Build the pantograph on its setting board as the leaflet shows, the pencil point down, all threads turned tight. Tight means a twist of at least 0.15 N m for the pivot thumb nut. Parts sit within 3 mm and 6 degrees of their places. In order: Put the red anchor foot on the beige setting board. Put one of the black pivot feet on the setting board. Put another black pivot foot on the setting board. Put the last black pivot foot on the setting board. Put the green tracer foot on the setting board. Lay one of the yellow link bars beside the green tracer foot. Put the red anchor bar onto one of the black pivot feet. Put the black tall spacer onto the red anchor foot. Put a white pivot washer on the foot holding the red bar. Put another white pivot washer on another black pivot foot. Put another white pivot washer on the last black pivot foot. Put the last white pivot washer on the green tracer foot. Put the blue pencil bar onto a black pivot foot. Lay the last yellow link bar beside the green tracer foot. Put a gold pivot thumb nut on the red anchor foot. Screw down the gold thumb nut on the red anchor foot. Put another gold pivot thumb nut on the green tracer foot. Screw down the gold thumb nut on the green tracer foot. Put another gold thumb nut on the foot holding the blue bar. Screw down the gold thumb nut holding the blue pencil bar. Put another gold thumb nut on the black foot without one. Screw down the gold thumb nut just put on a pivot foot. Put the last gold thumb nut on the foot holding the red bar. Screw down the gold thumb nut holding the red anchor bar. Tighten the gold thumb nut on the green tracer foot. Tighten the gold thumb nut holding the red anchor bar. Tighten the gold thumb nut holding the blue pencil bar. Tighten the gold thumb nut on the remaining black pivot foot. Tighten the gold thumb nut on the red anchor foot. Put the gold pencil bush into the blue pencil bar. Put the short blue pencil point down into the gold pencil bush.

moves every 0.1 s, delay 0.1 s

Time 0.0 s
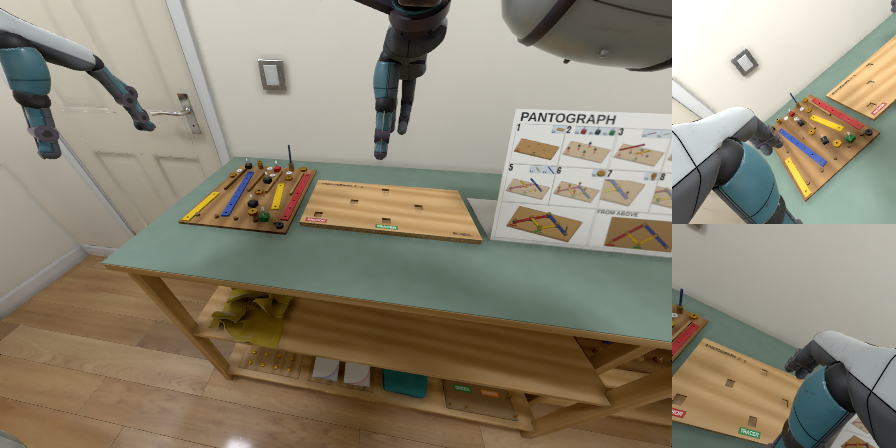C539 R524532356500600500535500594119t521486652i530630654m506630655e616501279 L402528348500600501465501406119t521514652i530370654m506370654e329549265

hold
R500498500e500504502 L500498500
R500493499e498510506 L500494500e501497503
R500486499e497511508 L500487499e502493504
R500480500e495506508 L500481499e502487504
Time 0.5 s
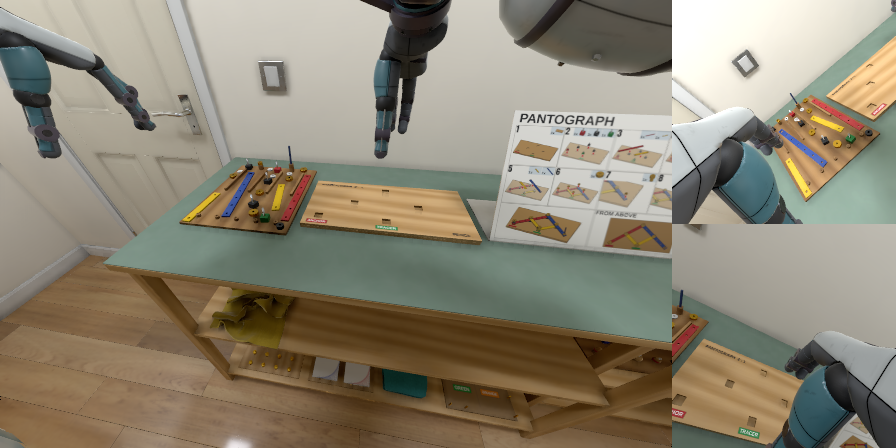C539 R524531356500600500535500594119t521486652i530630654m506630655e616506282 L402528348500600501465501406119t521514652i530370654m506370654e330550266

R499475500e494499506 L500475500e501479503
R499472499e493498506 L500472499e501477504
R499471499501500500500e493495505 L500470499501500500500e501476504
R500473501e494492503 L500473500e501477503
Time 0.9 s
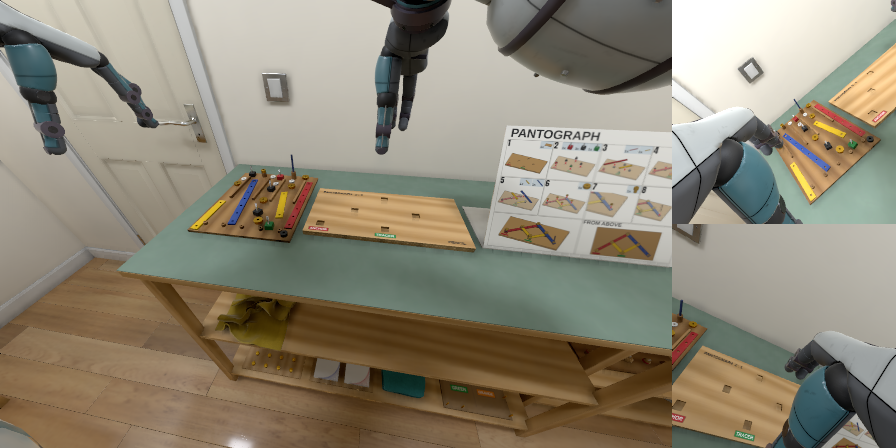C539 R525530358500600500535500594119t521486652i530630654m506630655e614515286 L402526350500600501465501406119t521514652i530370654m506370654e331551270

R501480500e496491502 L501480501e500481501
R500480500e495491502 L500480500e501481502
R500480500e495490502 L500480500e500480500
R500478500e494489502 L500478500e500478500
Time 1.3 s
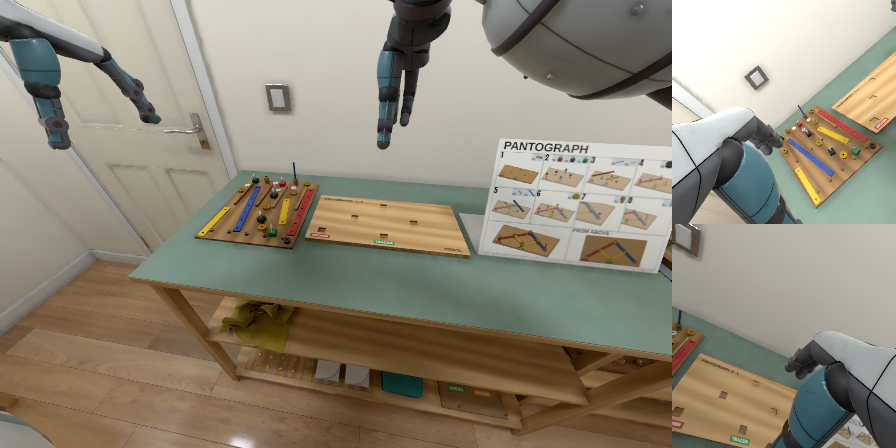C539 R526529360500600501535500594119t521486652i530630654m506630655e613519289 L403525352500600502465502406119t521514652i530370654m506370654e332551272

R500478500e495488502 L500478500e500478500
R500477500e494487502 L500476500e501478502
R500478500e494487501 L500477500e501479501
R500477500e494487501 L500477500e500478500
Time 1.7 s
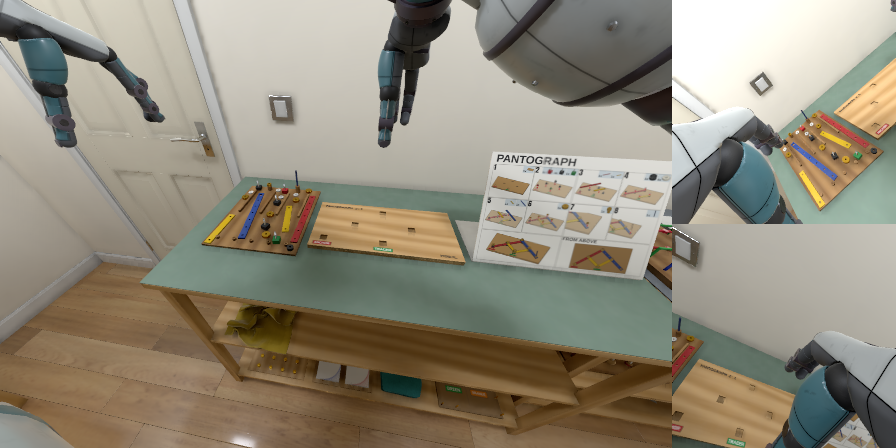C539 R527530362500600501535500594119t521486652i530630654m506630655e611524291 L404526354500600502465502406119t521514652i530370654m506370654e333551275

R500476500e494487501 L500477500e500477500
R500478500e494489501 L500478500e500478500
R500480500e493490501 L500479501e500479500
R500481501e492491501 L501481501e500480500
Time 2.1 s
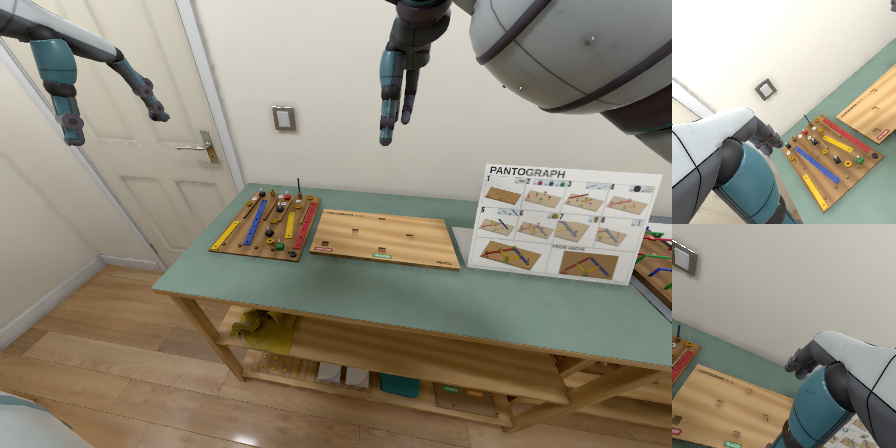C539 R528530365500600501535500594119t521486652i530630654m506630655e610528294 L405526357500600502465501406119t521514652i530370654m506370654e334552278

R500484501e492495501 L501484501e501482500
R500491501e492501501 L501490501499500500500e501488500
R500498501499500500500e492508503 Le501495500
Re495509503
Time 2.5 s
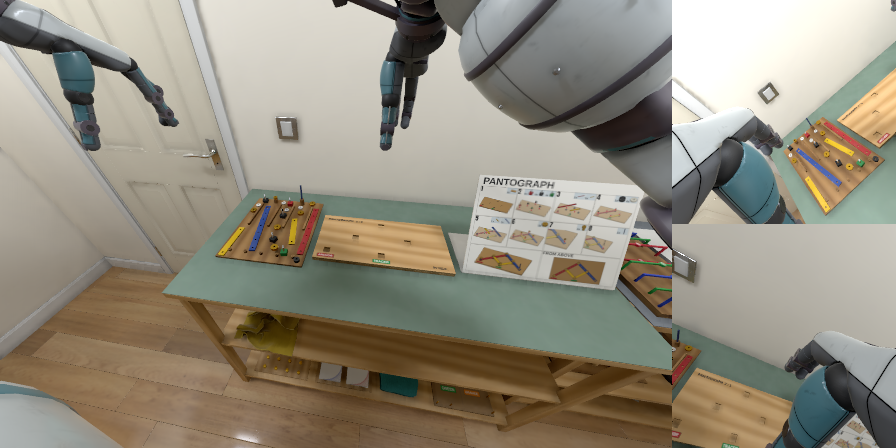C539 R529534368499600500535500594119t521486652i530630654m506630655e608537297 L406530360500600501465501406119t521514652i530370654m506370654e335555280

hold
hold
L500498499
hold
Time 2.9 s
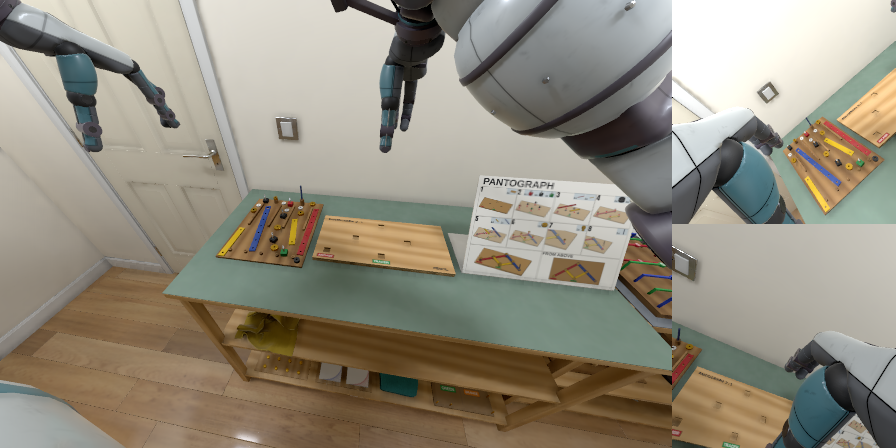C539 R528534368500600500535500594119t521486652i530630654m506630655e608538298 L406530359500600501465501406119t521514652i530370654m506370654e335554280

B502499499
B511496494
R501500501 B525491486
B540486478
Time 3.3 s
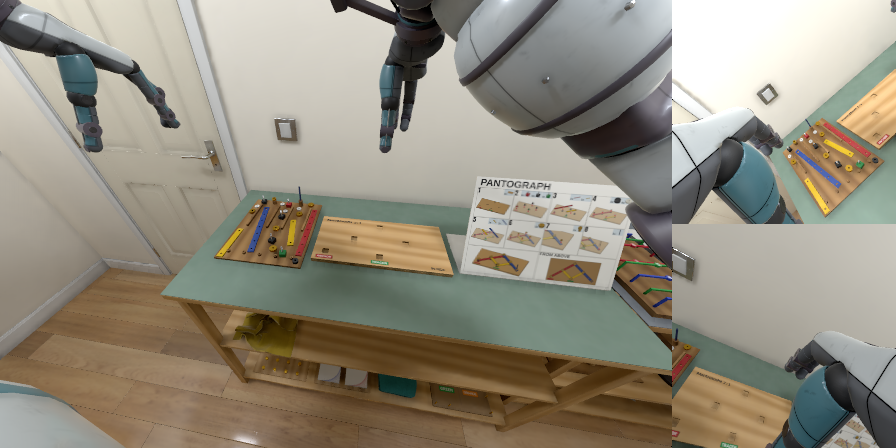C539 R529533368500600500535500594119t521486652i530630654m506630655e609538299 L406530360500600502465502406119t521514652i530370654m506370654e337555282

B551481472
B558478468
B559478467
B555479469
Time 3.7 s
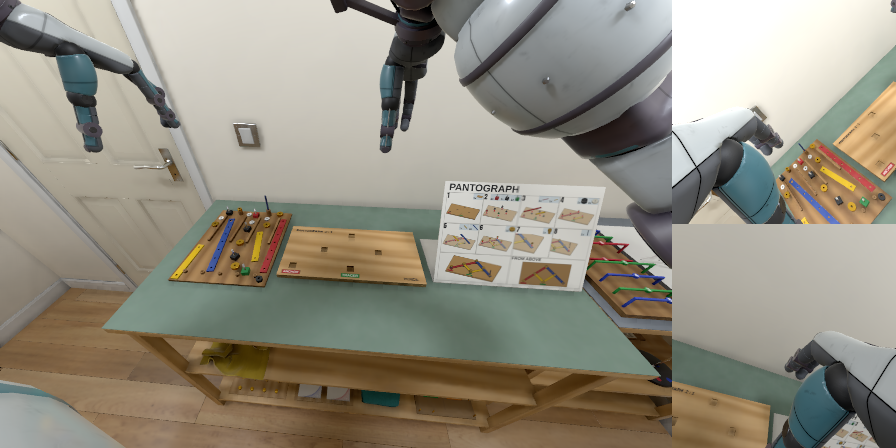C540 R529534368500600499535501594119t521486652i530630654m506630655e607537297 L406530359499600501465500406119t521514652i530370654m506370654e335554279

B547482474
B536487481
B521493488
L496499497
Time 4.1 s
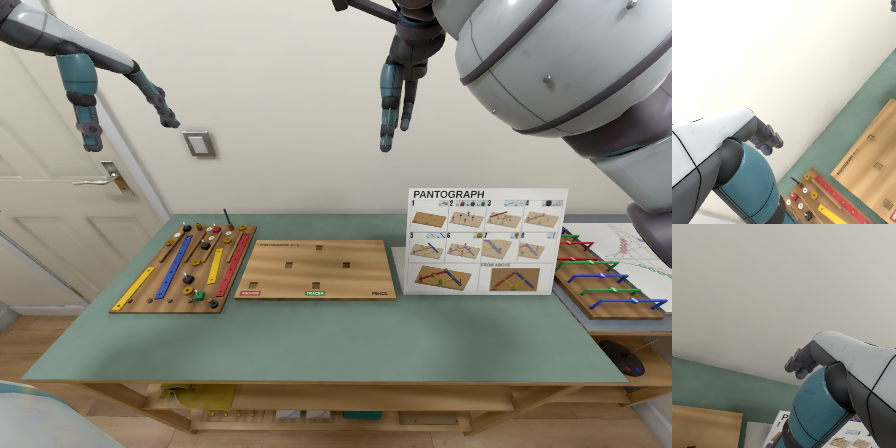C540 R528535367499600499535501594119t521486652i530630654m506630655e606537296 L406530359499600500465500406119t521514652i530370654m506370654e334554279

hold
hold
hold
hold
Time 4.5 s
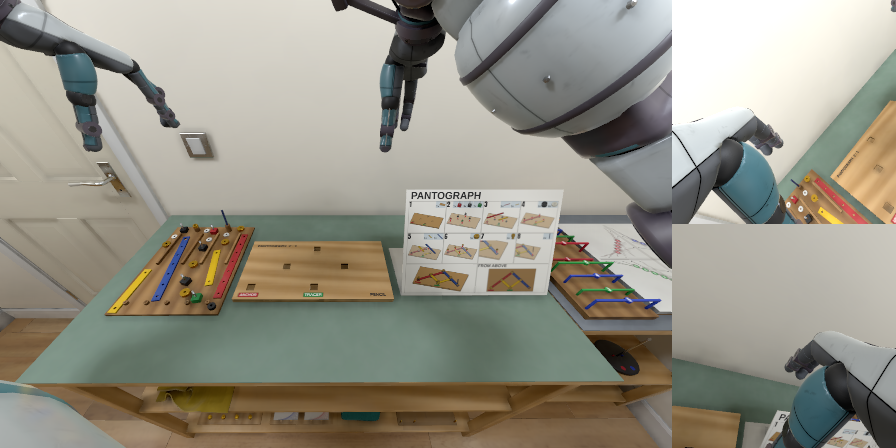C539 R529534368500600500535500594119t521486652i530630654m506630655e608538299 L406530360500600501465501406119t521514652i530370654m506370654e336555281

hold
hold
hold
hold
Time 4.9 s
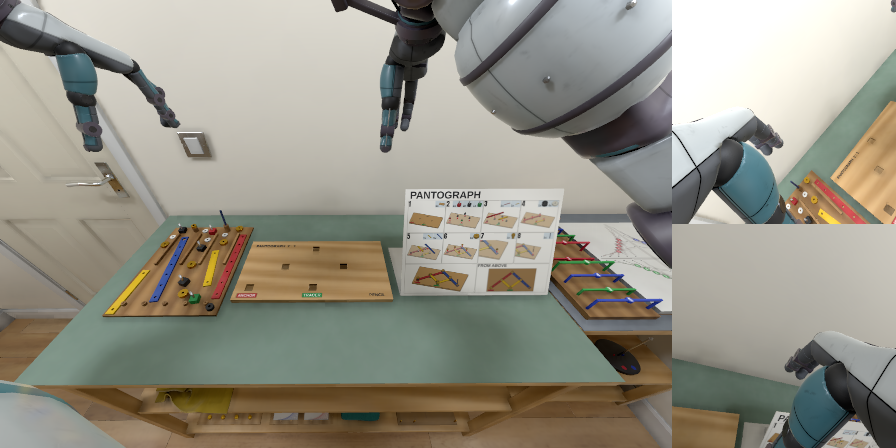C540 R529534368500600500535501594119t521486652i530630654m506630655e607538297 L406530359499600501465501406119t521514652i530370654m506370654e335554280

hold
hold
Li499500500m500506500
Li496500500m500535495
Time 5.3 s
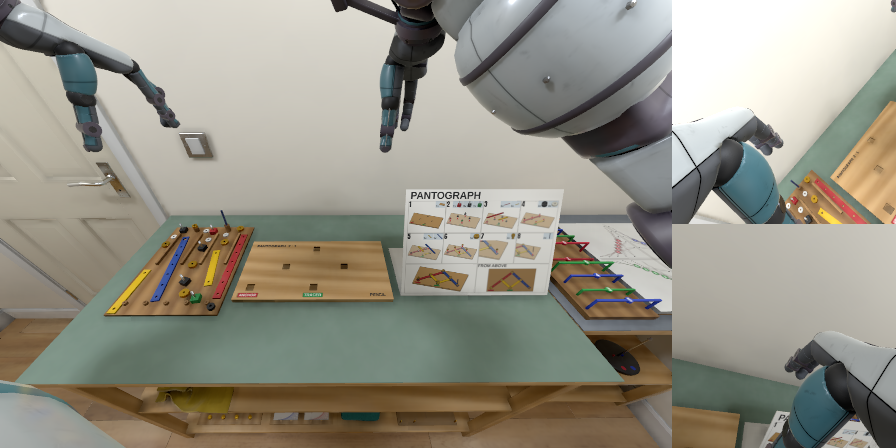C539 R529534368500600500535500594119t521486652i530630654m506630655e607538298 L406530359500600501465501406119t521514652i530370654m506371654e335554280

Li494500499m501565470
Li493500499m502563449
Lm503538447
Lm502513467
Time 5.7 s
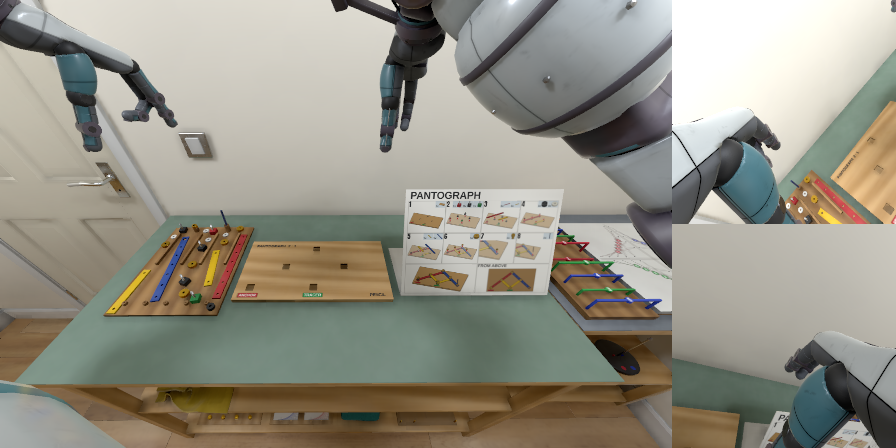C539 R529534368500600500535500594119t521486652i530630654m506630655e608538298 L406530359500600501465501406087t521514652i522371653m508442607e335554280

hold
Lm500501496
hold
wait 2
R507493497500501500500e508486494 L500501500t500497501i500510502
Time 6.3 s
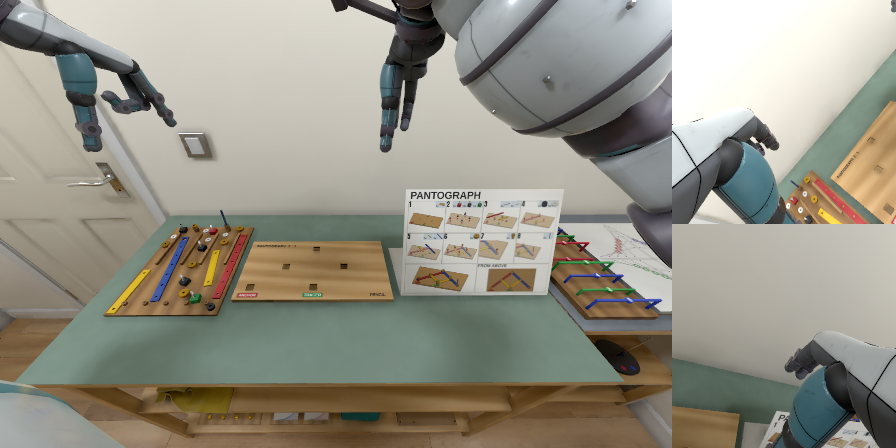C539 R529534368500600500535500594119t521486652i530630654m506630655e608538298 L406530359500600501465501406086t521514652i522370653m508445593e335554280

R515484495500502500500e516474488 L500502500t500494501i500514502
R523475492500503500500e524461480 Lt500491501i500515501
R526473490500504500500e525456476 Lt500489500i500512500
R528469489500504500500e525452472 Lt500489500i500511500
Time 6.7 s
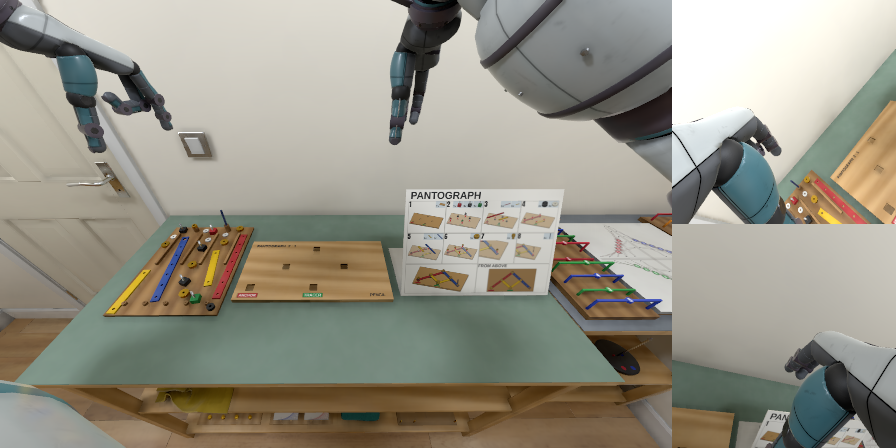C539 R535528365500600500538500593119t521486652i530630654m506630655e615524291 L406530359500600501465501406070t522506653i522386654m508445593e335555280

R528470489500504500500e524454470 Lt500489500i500511496
R528470490500504500500e520453468 Lt500490500i501511491
R526471490500504500500e518455467 Lt500490500i502510486
R523476491500503500500e514462470 Lt500490494i502509485
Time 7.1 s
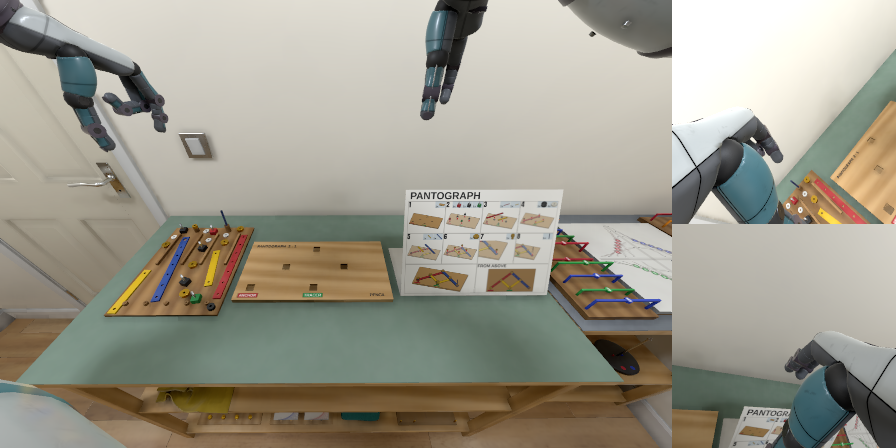C539 R546516361500600500543500590119t521486652i530630654m506630655e624506279 L406531360500600501465501406049t522493653i522401648m508445593e335555280

R518480493500502500500e510470475 Lt501488487i502509490
R510489497e505483486 Lt502490484i502508495
R504496500e502493494 Lt502491485i501503498
Lt501492491i500503499
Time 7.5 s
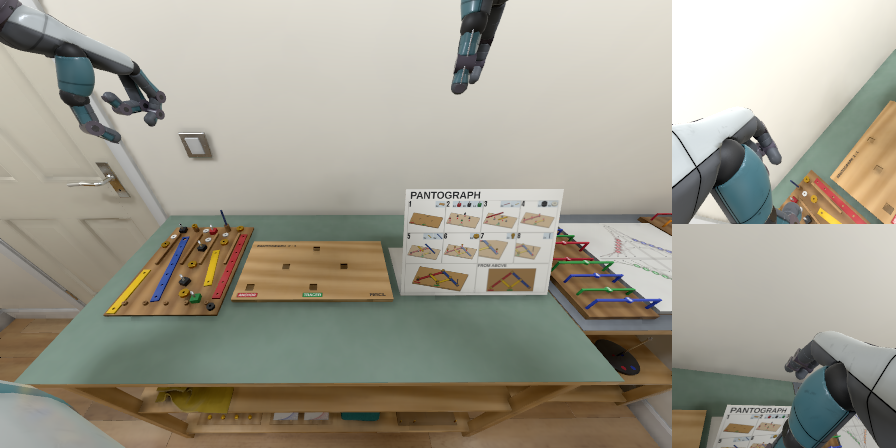C539 R552509359500600500545500589119t521486652i530630654m506630655e626497272 L406530360500600501465501406030t524479639i525412635m508445593e335555280

Lt500498500i500501500
Lt500499503i501505499m500501498
Lt500503499i500501500m500500499
Lt500498497
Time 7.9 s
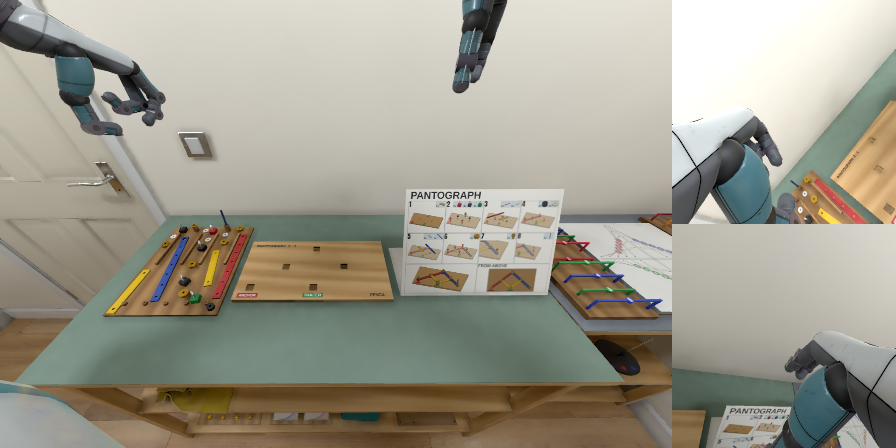C539 R552509359500600500545500589119t521486652i530630654m506630655e626497272 L406530359500600501465501406024t524475637i526416634m508446593e335555280

L501500501m500500501
Lt500497499
L503500502500501501500t500497500
L504500502t501494498i501506498m500500498
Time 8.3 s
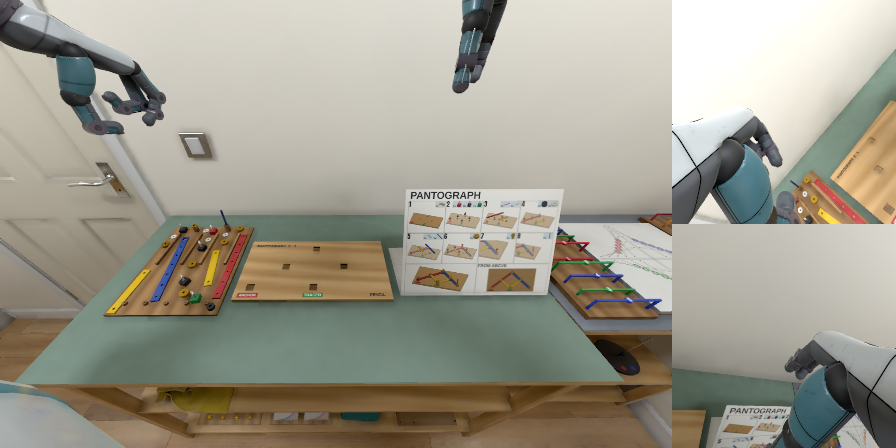C539 R552509359500600500545500589119t521486652i530630654m506630655e626497272 L406530360500600501465501406022t524472633i525415635m508446593e335554280

L505500502t500499500i500500501m501500500e501498503
L505500503501501501500t500499500i500501500m501500500e502501505
L505500503501502501500i500497501m500500501
L506500504i500498500
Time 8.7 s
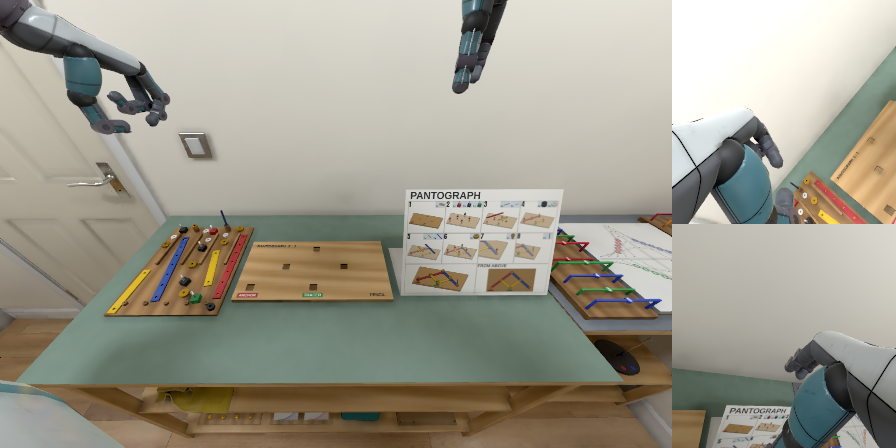C539 R552509359500600500545500589119t521486652i530630654m506630655e626498272 L408530361498600502464501407018t524470633i526416635m509446593e336553282

L506500504500502501500
L507500504501502502500e502494505
L508500505501502502500e501495504
R500500500 L508500505501502502500e501494504
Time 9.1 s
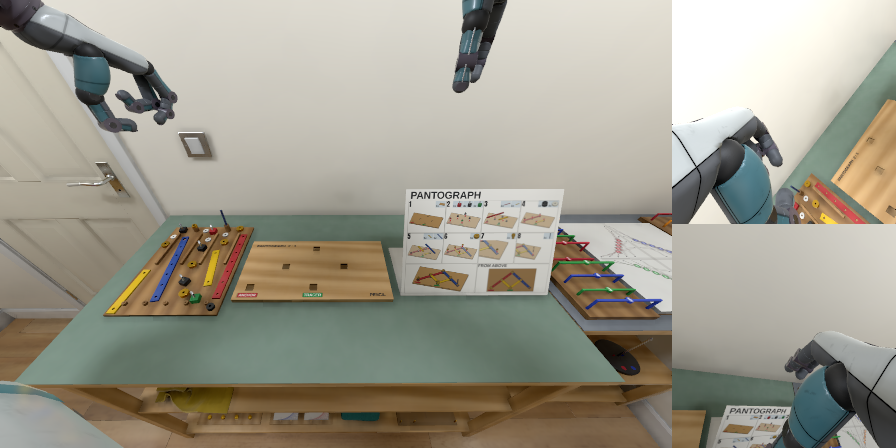C539 R552509359500600500545500589119t521486652i530630654m506630655e626497272 L410530362496600502461500408019t524469633i526414635m509446593e336550283

L508501506501502502500e500492502
L508502505501502502500e501492503
L507500505501502502500e501491503
L507501505501502502500e501493503
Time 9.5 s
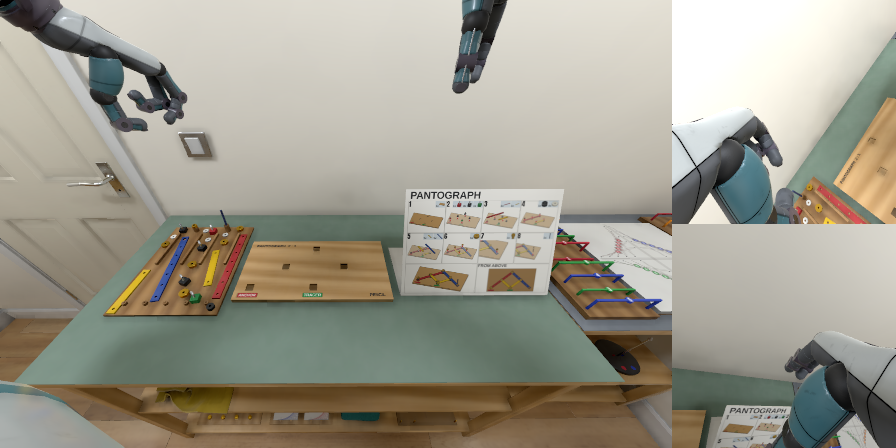C539 R552509359500600500545500589119t521486652i530630654m506630655e626497272 L413531365493600503459500409019t524469633i526414635m509446593e336546284

L506501506501502502500e500490501
L506501506501502502500e499489499
L505502505501502502500e500490500
L504501505501501503500e499490500
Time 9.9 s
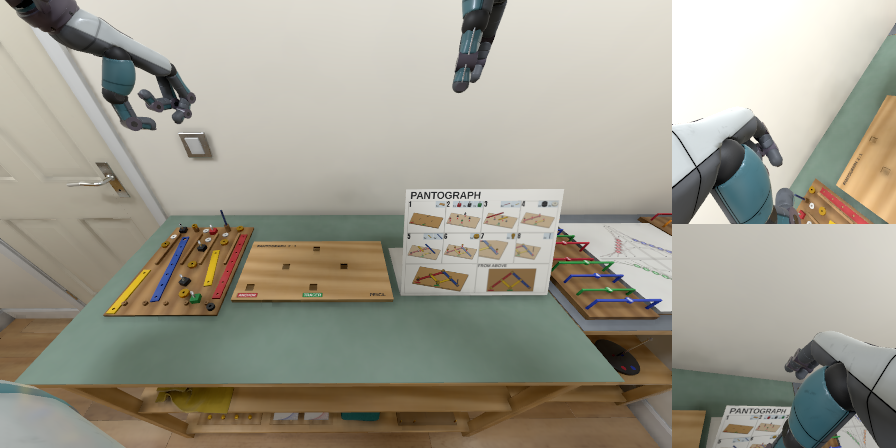C539 R552509359500600500545500589119t521486652i530630654m506630655e626497272 L416531367490599505456500410019t524469633i526414635m509446593e336542284

L503503505501501503500e499491500
L502503506501501503500e498490497
L500504506501501502500e499491496
L499504506501501502500e499491496
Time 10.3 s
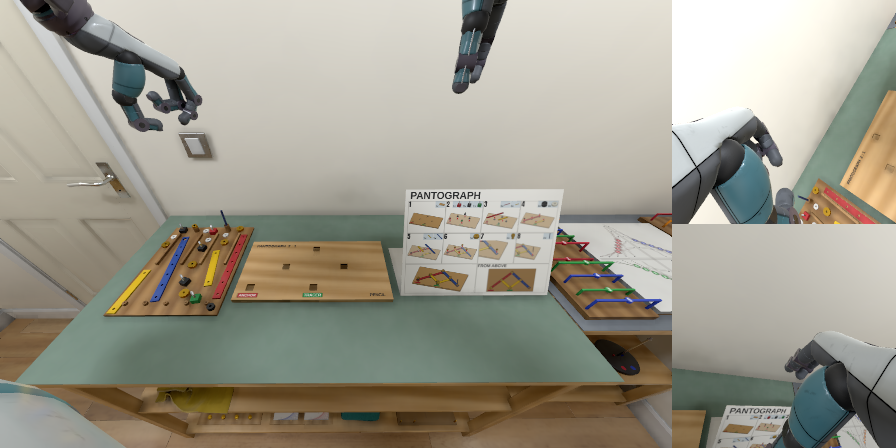C539 R552510359500600500545500589119t521486652i530630654m506630655e626497272 L416533369485599506455499411019t524469633i526414635m509446593e335537283

L497505505501501503500e498493496
L496503505501500503500e497489494
L494506504501500502500e497492493
L492505504501499502500e496493491
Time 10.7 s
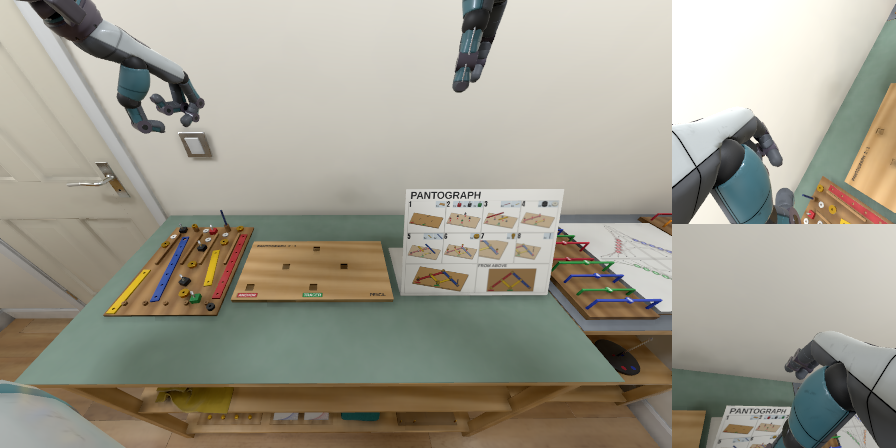C539 R552509359500600500545500589119t521486652i530630654m506630655e626497272 L415534371482598507455498411019t524469633i526414635m509446593e334532280

L490507504501500502500e496492489
L488508504501499502500e495490486
L488510503500499502500e495491486
L486509503e495495486
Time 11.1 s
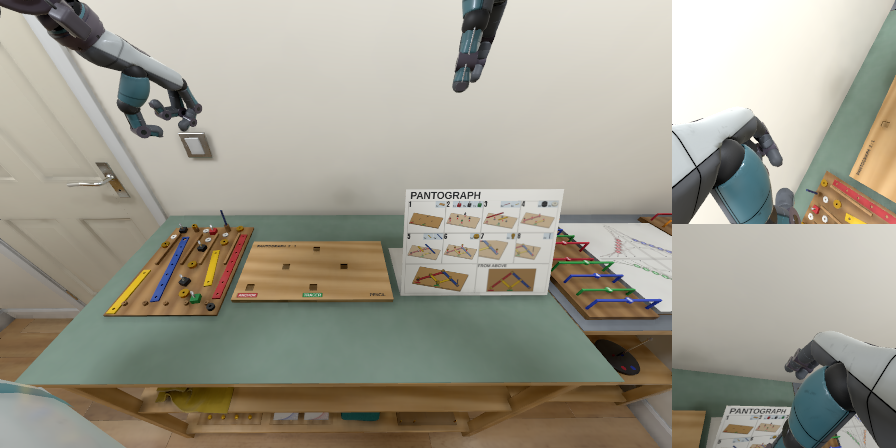C539 R552509359500600500545500589119t521486652i530630654m506630655e626497272 L410537373479598508456497410019t524469633i526414635m509446593e333530276

L485510503500499501500e495495485
L484512502500498501500e495497485
L483512501500498501500e495498485
L482513500500498500500e495500484
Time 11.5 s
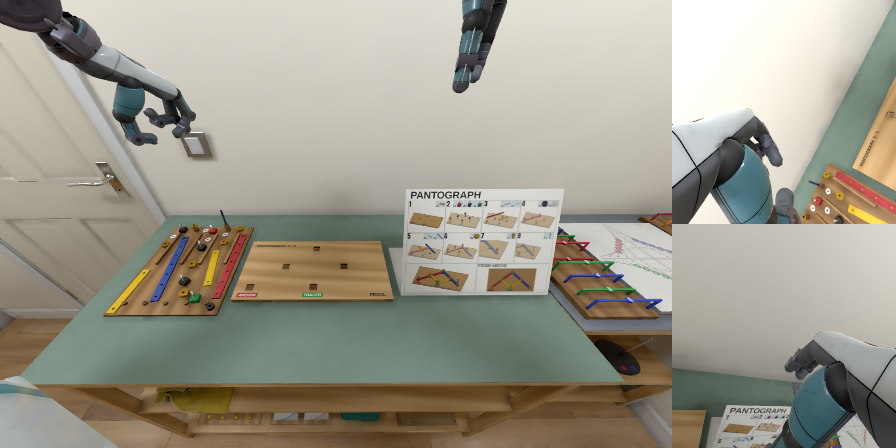C539 R552509359500600500545500589119t521486652i530630654m506630655e626497272 L404541374478597507457497410019t524469633i526414635m509446593e331528270

L481514500500498500500e495500483
L481515500500498500500e495503484
L481516499500498499500e495505483
L482517499500498499500e495506483
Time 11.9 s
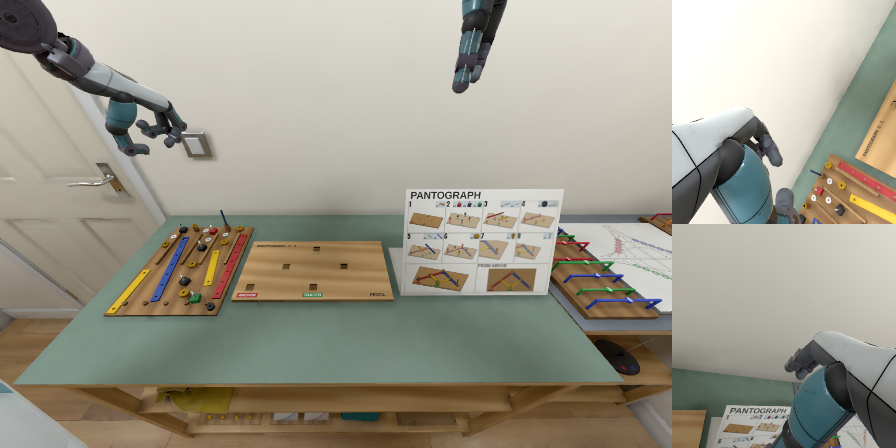C539 R552509359500600500545500589119t521486652i530630654m506630655e626497272 L397547374478597506460497409019t524469633i526414635m509446593e329529263

L481518498499498499500e495506483
L482518498499498498500e496508485
L483519497500498498500e496508483
L484521497500498498500e496512484
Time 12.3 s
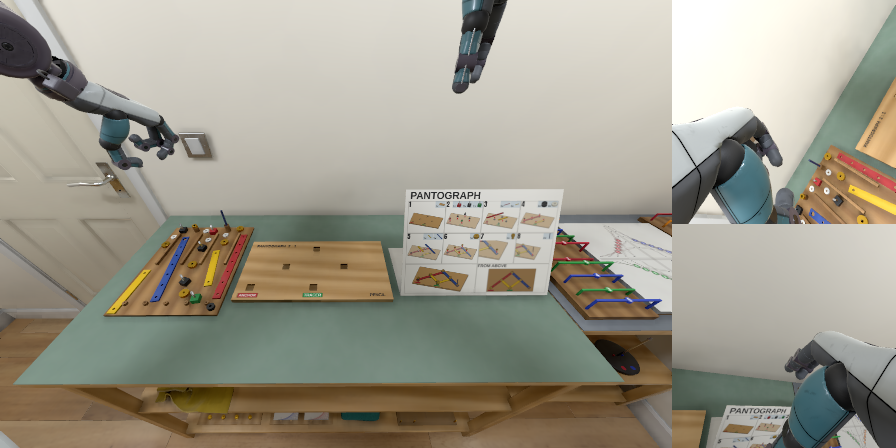C539 R552509359500600500545500589119t521486652i530630654m506630655e626498272 L389555373480598505462497407019t524469633i526414635m509446593e327532257

L485520497499498498500e496512485
L486520497499498497500e497511486
L488522496499498497500e498513488
L489522496499499497500e498514488
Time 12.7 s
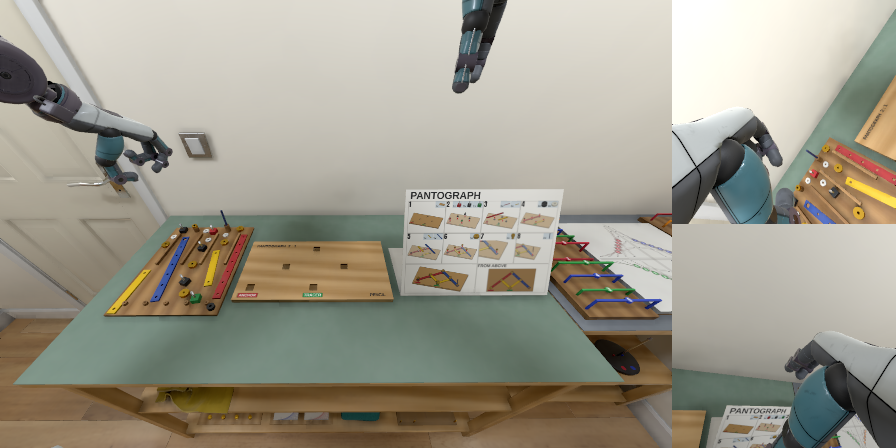C539 R552509359500600500545500589119t521486652i530630654m506630655e626497272 L384563371483599503465497406019t524469633i526414635m509446593e326537251

L491521497499499497500e498513489
L492521497499499497500e498514489
L493521497500499496500e499514489
L494521497500499496500e499514489
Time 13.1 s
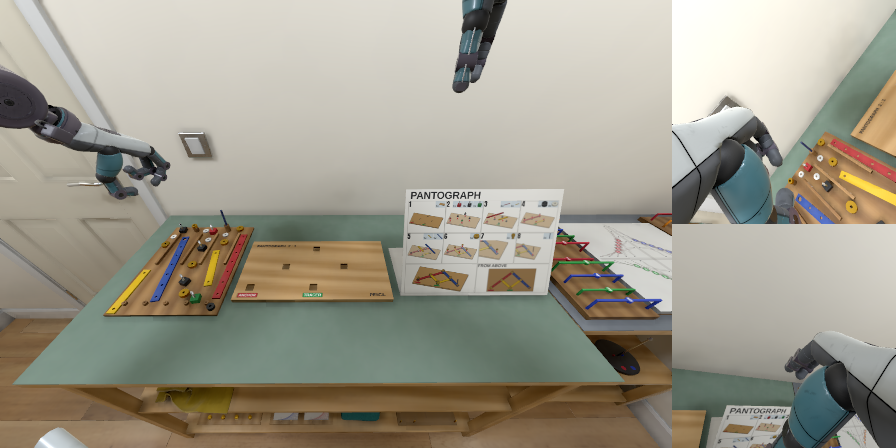C539 R552509359500600500545500589119t521486652i530630654m506630655e626497272 L380572370488599502466498406019t524469633i526414635m509446593e325543247

L495520497499499497500e499514492
L497518497499499497500e499515493
L498518497499500497500e499512494
Re500502501 L499518497500500497500e500512494
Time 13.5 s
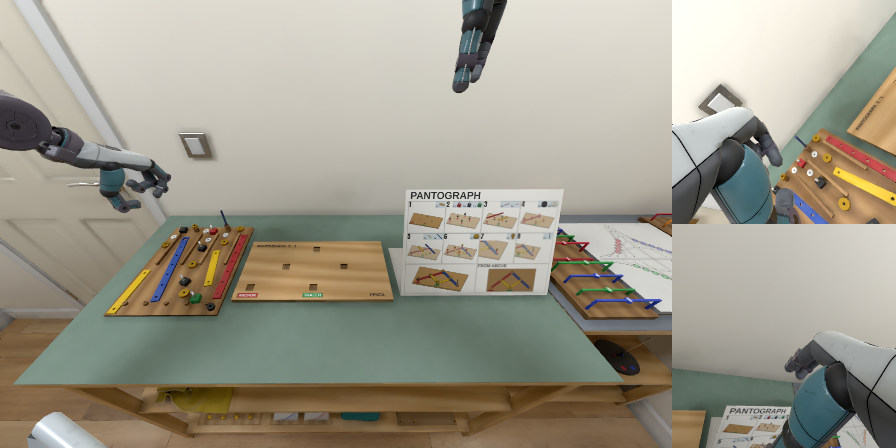C539 R552509359500600500545500589119t521486652i530630654m506630655e626498272 L379580369492600501467498406019t524469633i526414635m509446593e325548244

L500515499500500497500e501512496
L500514499500500497500e501513496
L500515498e501510497
L500512498500500498500e501510496
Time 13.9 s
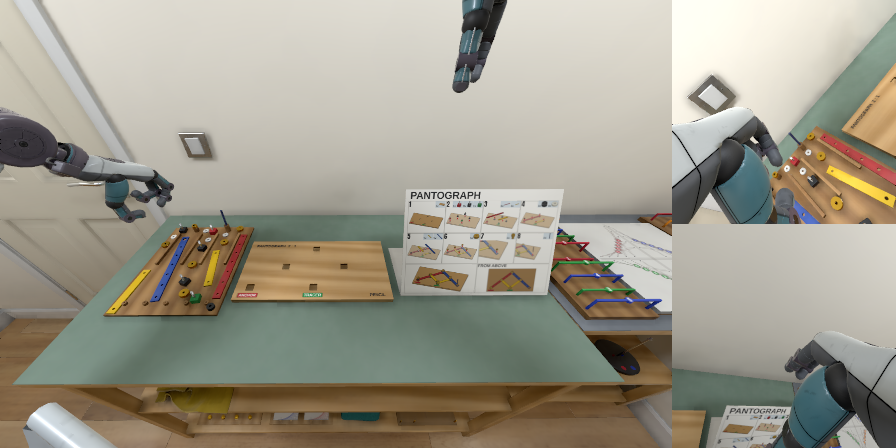C539 R552509359500600500545500589119t521486652i530630654m506630655e626498272 L379586368496600501467499406019t524469633i526414635m509446593e326553242

L501511498500500498500e501508497
L501508499500500498500e501505499
L501508499e501505500
L501506500500500499500e501506500
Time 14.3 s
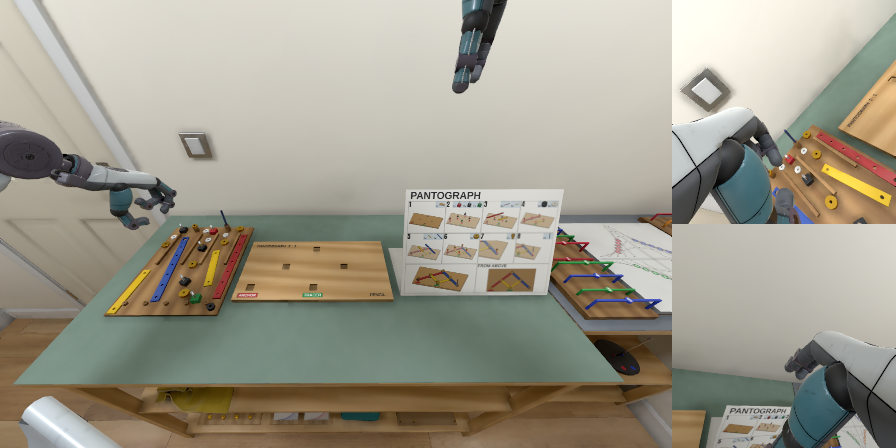C539 R552509359500600500545500589119t521486652i530630654m506630655e626498272 L379590367499600500467500406019t524469633i526414635m509446593e326555241

L501505500500500499500
hold
L500502499
hold
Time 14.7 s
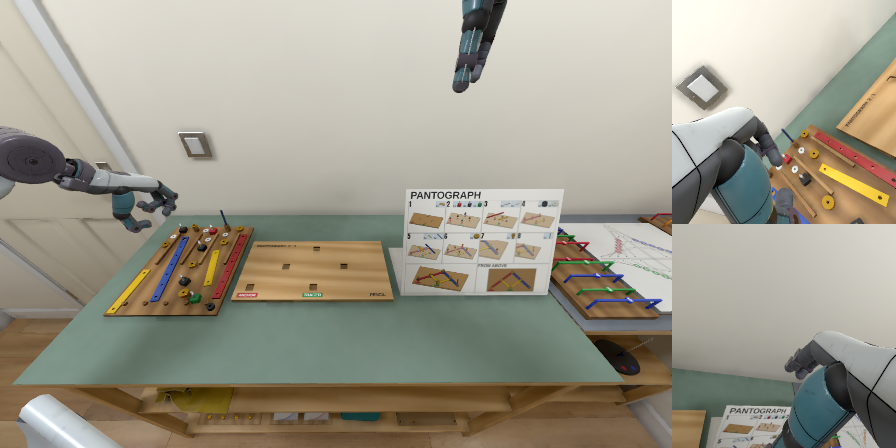C539 R552509359500600500545500589119t521486652i530630654m506630655e626497272 L380592367500600500467500406019t524469633i526414635m509446593e326556240

hold
hold
L500489507500498500500
L501480517500495500500
L502478537501489500500e502486535
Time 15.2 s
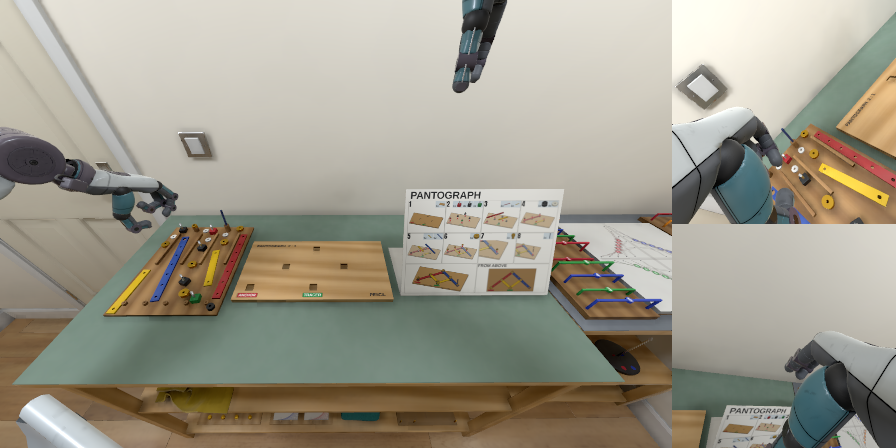C539 R552509359500600500545500589119t521486652i530630654m506630655e626497272 L379590369500600500468500405019t524469633i526414635m509446593e326555244

L502487555501483500500e505482549
L502497567501479501500e509478559
L502509569501479501500e512477559
L503526560502481501500
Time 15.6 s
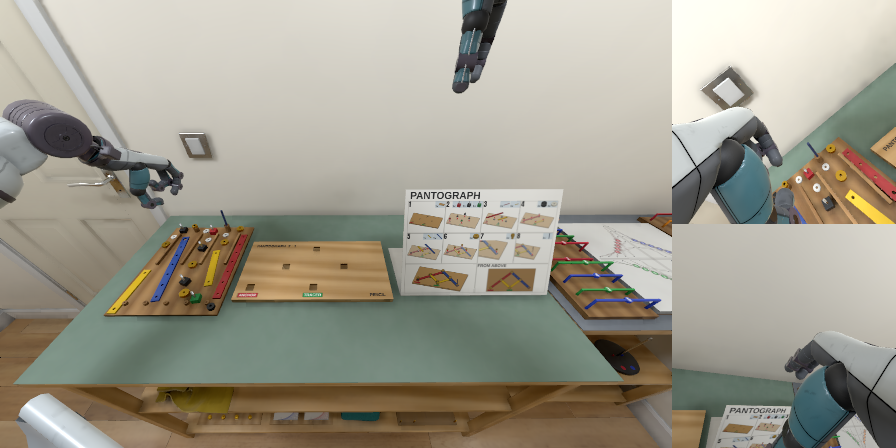C539 R552509359500600500545500589119t521486652i530630654m506630655e626498272 L380586390500600500491500400019t524469633i526414635m509446593e329547265

L502542547502485501500
L501554530502490501500
L499559517502494501500
L499562507
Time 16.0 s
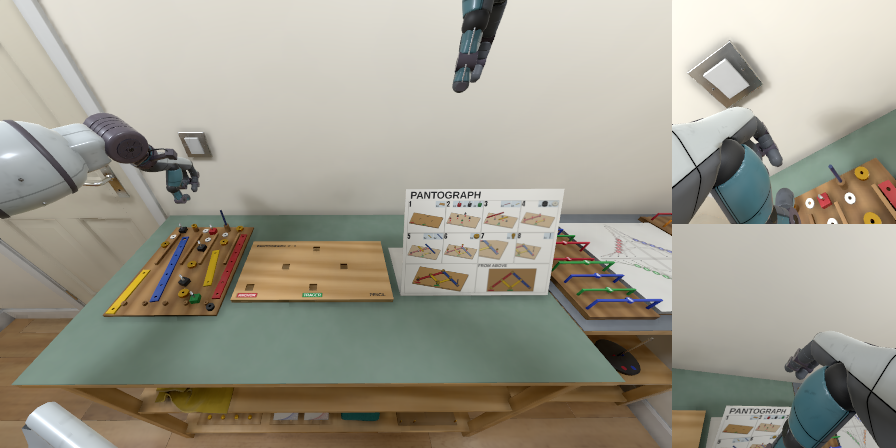C539 R552509359500600500545500589119t521486652i530630654m506630655e626497272 L381602407499600501509501400019t524469633i526414635m509446593e333542278

L499560502
L500550499
L500537499
L500520499
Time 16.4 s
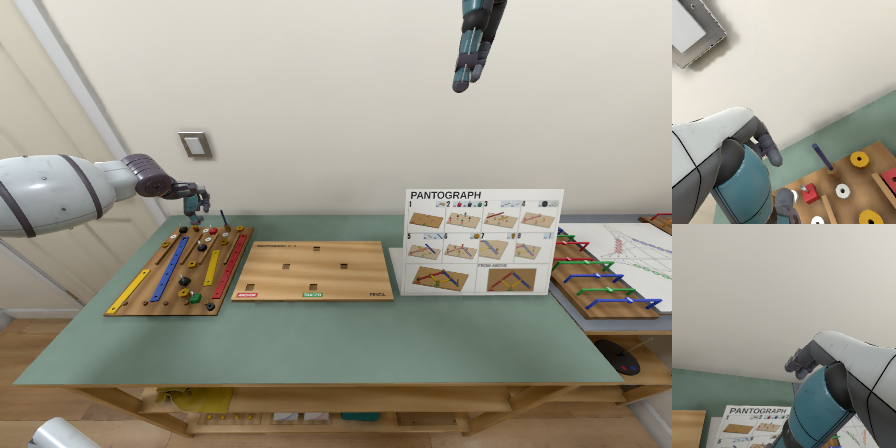C539 R552509359500600500545500589119t521486652i530630654m506630655e626497272 L381623408499600502511502401019t524469633i526414635m509446593e335543281

hold
hold
L500500500
hold
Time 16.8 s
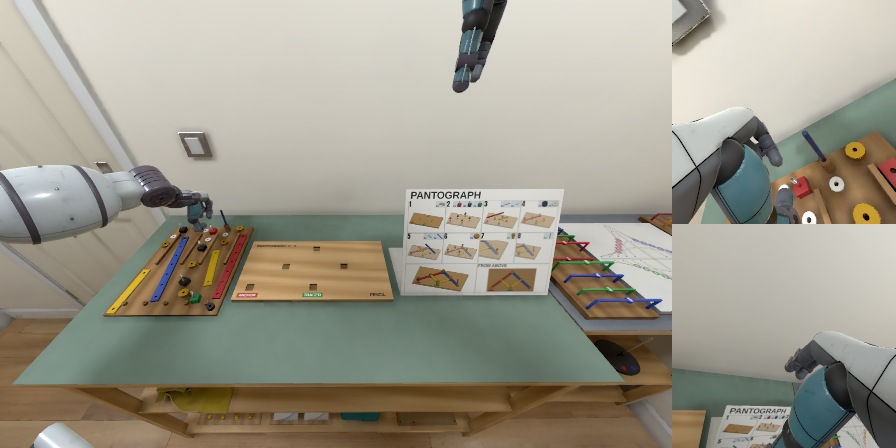C539 R552509359500600500545500589119t521486652i530630654m506630655e626497272 L381627408499600502511502401019t524469633i526414635m509446593e335543281

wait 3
L500500500
hold
hold
L504511501499500501500
L507521501
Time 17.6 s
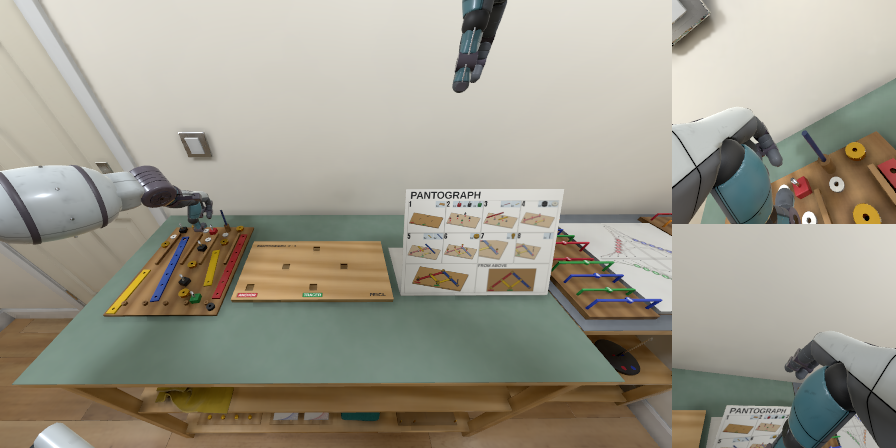C539 R552509359500600500545500589119t521486652i530630654m506630655e626497272 L381627408499600502511502401019t524469633i526414635m509446593e335543282

L506525501499501500500
L502520500499501500500
L500511500
hold
